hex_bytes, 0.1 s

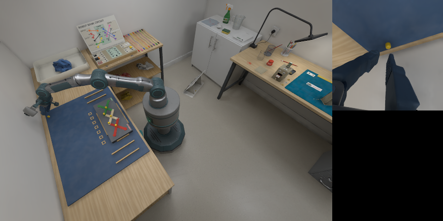R -969 878 583, -55 81 -20, -1 -25 -97, 22. Base. Camera 1778, -2 83 56, 100 2 0

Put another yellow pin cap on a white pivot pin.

7FE7FA80D800800800C1D800800800
